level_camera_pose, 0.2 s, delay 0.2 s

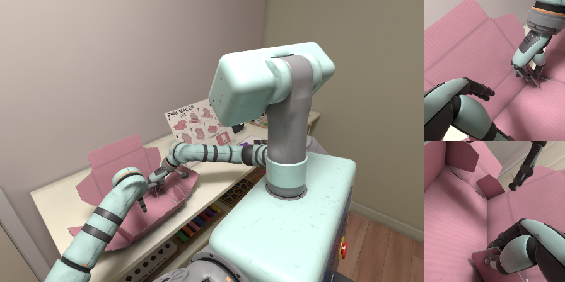R -227 587 665, -13 99 11, -94 -9 -33, 0, tips 11 36 103, 17 45 106, 3 45 105. L -255 522 540, 7 98 18, 65 9 -75, 81, tips 13 11 103, 18 -89 104, 3 -91 106. Base. Camera 632, 0 47 88, 100 0 0
R443647416487599511406491467000t500500500i500500500m500500500 L436630385507598518565509425081t500500500i500500500m500500500 B500500500

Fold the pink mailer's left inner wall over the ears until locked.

R443648416488599510406492467000t509524488i499480490m501493496 L429622361506594532563521425081t500500501
